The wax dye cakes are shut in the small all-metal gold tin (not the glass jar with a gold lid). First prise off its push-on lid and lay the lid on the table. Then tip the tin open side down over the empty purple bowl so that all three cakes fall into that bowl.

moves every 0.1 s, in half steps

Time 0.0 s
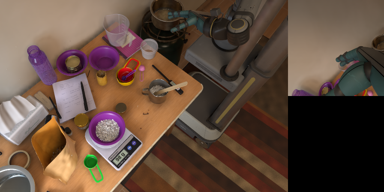C563 R531664403403523492499529596081t513490603i518589604m503590605e611651451

R499502503
R497504502500498500500
R492506503502496499500
R484512501503492498500
R476518500506488498500
R465526495509480496500
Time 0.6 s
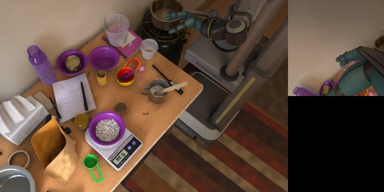C563 R528666402404524489496527596081t513490603i518589604m503590605e611651451

R457534493511476495500
R447540493513470494500
R440546490514466493500
R436550488517462493500
R438554487519462492500
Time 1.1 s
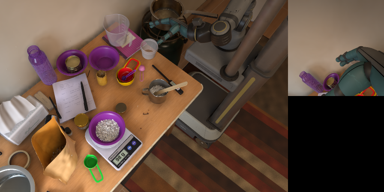C563 R516675398410530470474517595081t513490603i518589604m503590605e610651452

R441556487519462492500
R444558485518460490500
R447560486518460490500
R449560486517460493500
R455562487517460493500
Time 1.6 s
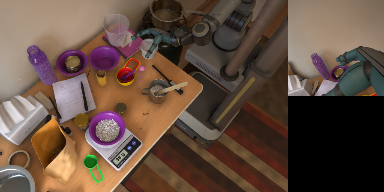C563 R504688394424542450447506585081t513490603i518589604m503590605e607651450

R456562489517462493500
R461564488519462492500
R462566490519462492500
R467568491519460492500
R471568493516460492500
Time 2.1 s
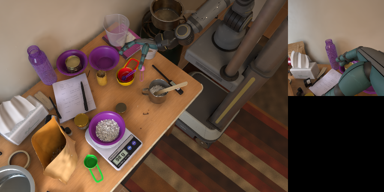C563 R496701390442553438427499568081t513490603i518589604m503590605e601653447

R473570496516462492500
R474570498517462493500
R478572500519462492500
R481574504519462492500
R485576506519462492500
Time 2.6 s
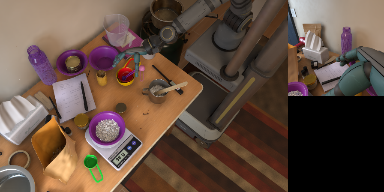C563 R491719388469567432408497539081t513490603i518589604m503590605e592656444

R485576510517462493500
R488574511516464492500
R488574508514468493500
R491578501515472494500
R493580497517478496500
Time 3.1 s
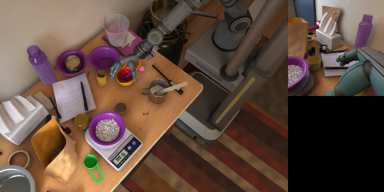C563 R488736389491577437401499513081t513490603i518589604m503590605e576663452

R496582491517484496500
R498584487515490497500
R499582481513494498500
R499576481512496499500
R500566483512498499500
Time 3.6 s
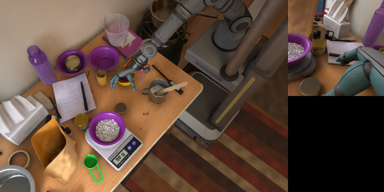C563 R488755385498584446400500504081t513490603i518589604m503590605e568672447

R500554486
R499540488506502501500
R500530493504502499500
R501518497
hold
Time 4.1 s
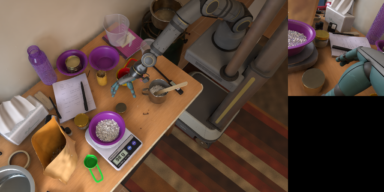C563 R488763383498586450400500504081t513490603i518589604m503590605e566676441

hold
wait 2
R502502503
R502504503
hold
R501504504
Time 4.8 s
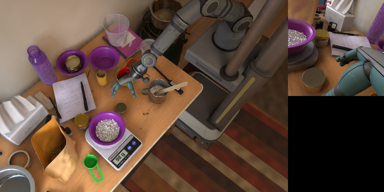C563 R488764383498587450400500505081t513490603i518589604m503590605e566676441

R501502504
hold
hold
R499506498501500502500t500501500i500499500
R497510492503500501500t500502501i500498501m500497500
R495520482507500500500t500506501i500497501
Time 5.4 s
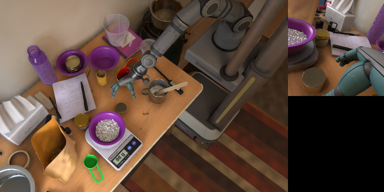C563 R487765382498587451400500505081t513491604i518588605m503589605e566677440

R492528474512500499500t500505501i500495501
R490532468513500498500t500503501i500497501m500499500
R489534466514500500500t500509501i500494501m500497500
R491536470510500500500t500502500i500499500m500498500
R493538476508500502500t500503499i500497499m500495500
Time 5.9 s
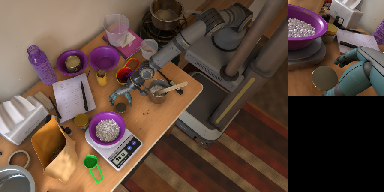C563 R485773375499591460400500504071t513499605i518581606m503585605e570685423

R495538486t500501499i500498499m500495500
R500536493t500503500m500495500
R501530497t500502500i500497500m500495500
R500520500t500510500i500494500m500497500
Rt500501500i500498500
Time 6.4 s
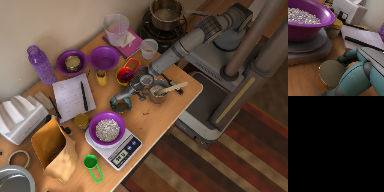C563 R485779373498592461400500504060t513505605i518576605m504578605e570691419

R501504502t500499500m500499500
hold
Rt500504500i500495500m500495500
R499502503t500504500i500495500m500495500
Rt500504500i500495500m500495500
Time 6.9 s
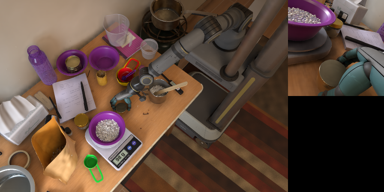C563 R485779373498592461400500505055t513506605i518572605m504574605e570692419

Rt500504500i500495500m500495500
Rt500504500i500495500m500495500
Rt500504500i500495500m500495500
Rt500504500i500495500m500495500
Rt500499500i501500500m500495500
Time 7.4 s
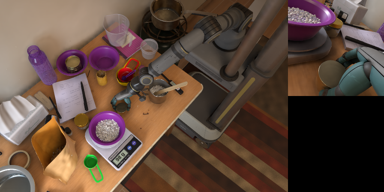C563 R485779373498592461400500505045t513509605i518567605m504566605e570692419

Ri500501500m500495500
Rt500501500i500499500m499500500
Rt501518498i499489499m500496499
Rt502534492i499479495m500491497
Rt504542486i499473492m501486496
hold
Rt504541485i499471491m501484495
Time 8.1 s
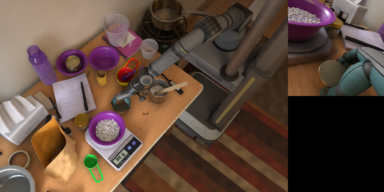C563 R485779373498592461400500505041t513512605i517566605m503565605e570692419

hold
Ri500471491
hold
hold
hold
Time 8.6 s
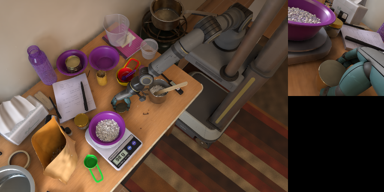C563 R485779373498592461400500505041t513512605i518566605m504565605e570692419

hold
R503496501500496500500
R506490498500494500500
R513480494500488500500
R520476487500482500500
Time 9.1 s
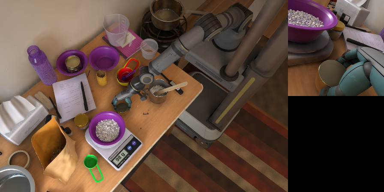C563 R486778373499592461400500501041t513512605i518566605m504565605e569690421

R530474480500474500500
R538478474500468500500
R545484467499462498500
R551492461499460498500
R554496458500458500500
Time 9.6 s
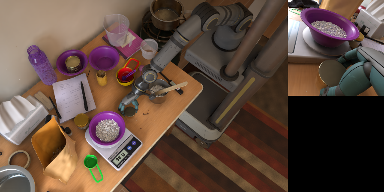C563 R495773366510592462403500476041t513512605i518566605m504565605e566685429

R554498458498458501500
R555498460498458501500
R555500460499458498500
R556500457499458498500
R554502458499458498500
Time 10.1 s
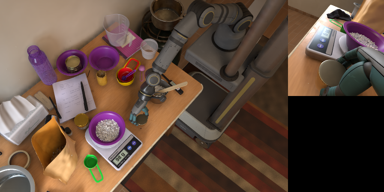C563 R508773356521592467416500446041t513512605i518566605m504565605e563686434

R554502458500458500500
R555500460500458500500e491516501
R550500463500464500500e492516498
R540500470499470498500e495514496
R529502478499478498500
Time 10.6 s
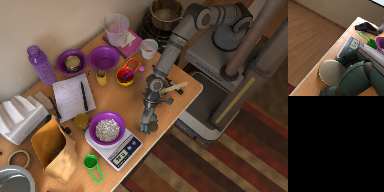C563 R521773347531592476438500422041t513512605i518566605m504565605e561689434

R522502485500484500500
hold
R506500498498496501500
hold
hold
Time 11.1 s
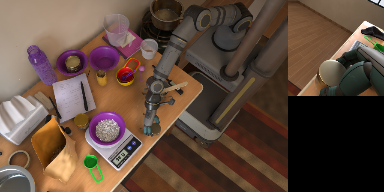C563 R523772345531592477442500418041t513512605i518566605m504565605e561691433

hold
R507502496
R515504487
R531506471
R543508461
R549510455
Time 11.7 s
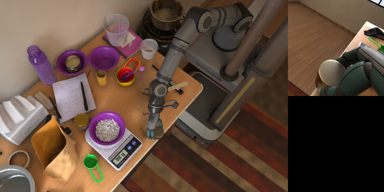C563 R528773341532592477442500418041t513512605i518566605m504565605e562691430

R547514459
R535524469
R522534483
R508540494
R498540504
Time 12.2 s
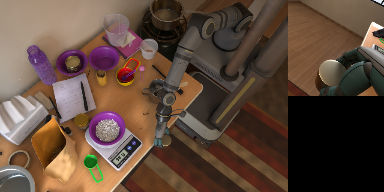C563 R535778334532592477442500419041t513512605i518566605m504565605e564694425

R490532510
R486524515500502500500
R487520513
R491518511
R491520508500500500500
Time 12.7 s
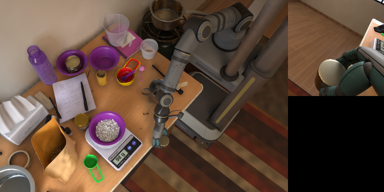C563 R533785335532592477442500419040t514512605i518566605m504564605e562698425

R491522508
R493520507
R493516507
R493510507
hold
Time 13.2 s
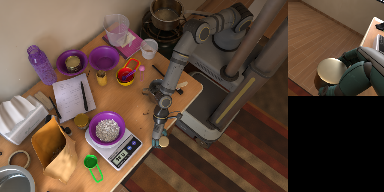C563 R533788336532592477442500419040t515512605i519566605m504564605e561701425

hold
hold
R495498506
R496490505
R501476502
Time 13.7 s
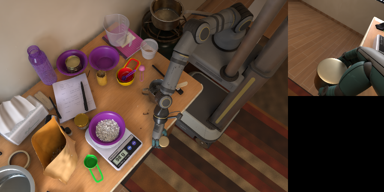C563 R533787336532592477442500419040t515512605i519566605m504564605e561701425

R503462498t500541484m500486496
R505450497500502500500
R502446499500504500500
R489450512500512500500
R473462528500520500500
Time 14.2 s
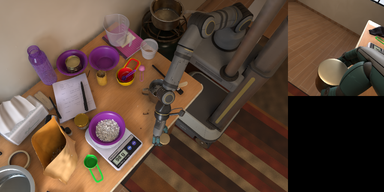C563 R532777336530592476438500422040t511512604i518565605m503565605e564692426

R453478544500530500500
R442490554500538500500
R434498559500544500500
R433500562500546500500t506540484m501484495
R433500562500546500500
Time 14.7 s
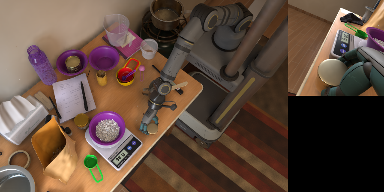C563 R518774348522592468417500445040t511512604i519565605m503564605e566686429

R433500562500546500500
R433500562500544500500
R434500559500544500500
R434502559500544500500
R436502558501544502500
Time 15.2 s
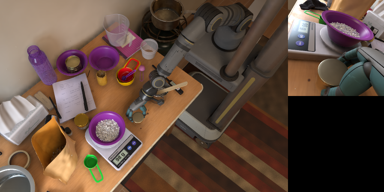C563 R502774361510592462403501477040t511512604i519565605m504564605e569683427

R441506555501538502500t506541485
R449514549501530502500
R463524538500518500500
R474528525
R486526515
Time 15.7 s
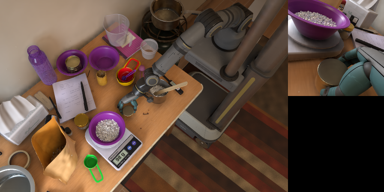C563 R492778369503592461400501494040t512512604i519565605m504564605e569687423

R495518506
hold
hold
hold
Rt503522495i499485497m500492498
Rt499500500i500499500m500499500
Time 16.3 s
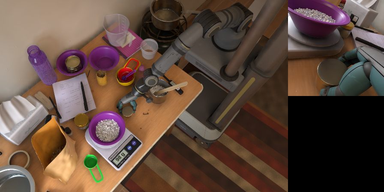C563 R492779369502592461400500494041t513512604i519565605m504564605e568688423

Rt500499500i500501500m500501500
Rt499499500i500502500m500502500
Rt500499500i500502500m500503500
Rt500499500i500503500m500503500
R499502503t500493499i500508500m500508500
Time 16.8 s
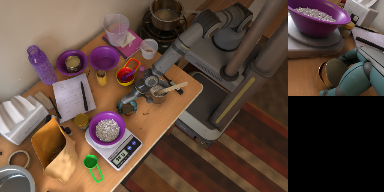C563 R492780369503592461400500494048t512508604i519569605m504568605e568688423

Rt500491500i499511500m500511500
Rt500494500i499507500m500508500
Ri499502500
hold
Rt500501500
R501498502
R501494502
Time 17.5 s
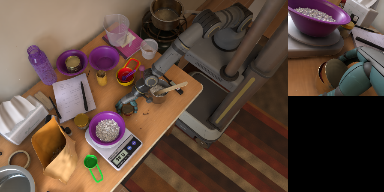C563 R492780369503592461400500494063t512502604i518577605m503577605e568688423

R501486502
R501478502
R501476502
R500480500
R500486500
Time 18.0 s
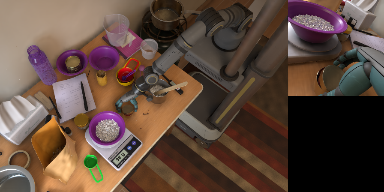C563 R492775369503592461400500494063t512502604i518577605m503577605e570685423

hold
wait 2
Rt500506500i500496500m500495500
hold
Rt500506500i500496500m500495500
Rt500505500i500496500m500495500
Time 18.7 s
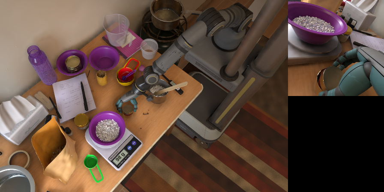C563 R492774369503592461400500494054t512507604i518573605m504572605e571685422

Rt500505500i500495500m500495500
Rt500500501m500500499
Rt500499500i500495500m500501500
Rt500502500i500499500m500499500
Rt501508500i500498500m500497500
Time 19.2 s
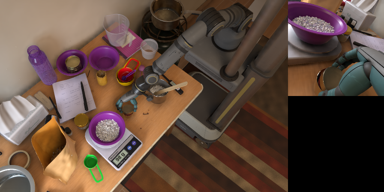C563 R492774369503592461400500494051t513507605i518569606m503571605e571685422

Rt501513499i500496499m500496499
Rt501513499i500494499m500496499
Rt500512499m500495500
Ri500493500m500494500
hold
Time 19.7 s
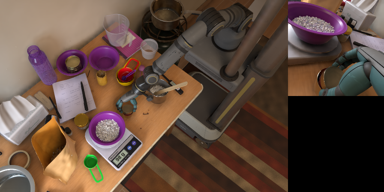C563 R492774369503592461400500494048t513510605i518568605m503571605e571685422

hold
R499496503
R501490502
R504480499
R509472496
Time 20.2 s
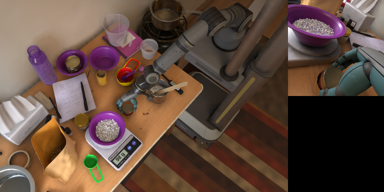C563 R493772369503592461400500494047t513509605i518568605m503571605e572684422

R515470490
R522472485
R523478484
R518488488
R510494493
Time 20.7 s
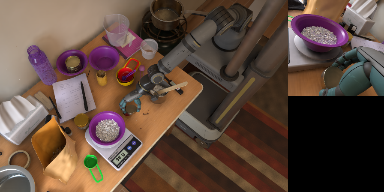C563 R497766365503592461400500494047t513509605i518568605m503571605e577680420

hold
hold
hold
R508504494501496502500
R519508485503492501500
R533514470508486502500
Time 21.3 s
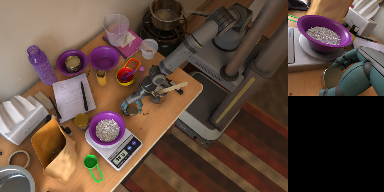C563 R499767363503593462400500491047t513509605i518568605m503571605e578680419

R545520460511480502500
R551528453514478503500
R548536457516482502500
R536544468517488503500
R526546478514494503500
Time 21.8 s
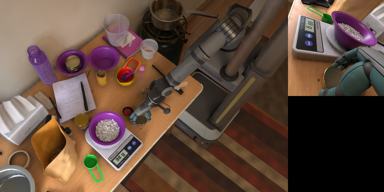C563 R509774354506596474403500478047t513509605i518568605m503571606e584684411

R514542488509498503500
R508536494506498501500
R502526499
R501518502t500509499i499496499m501496499
Rt500503500i500499500m500499500
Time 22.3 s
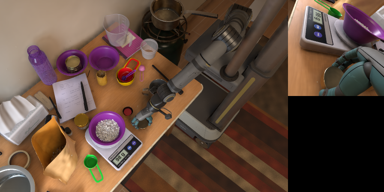C563 R510781353505597478403500477048t513509605i518568605m503571605e586690407

Rt500499500i500501500m500501500
Rt500499500i500501500m500501500
Rt500498500i500502500m500502500
Rt500498500i500502500m500503500
Rt500494500i500507500m500506500
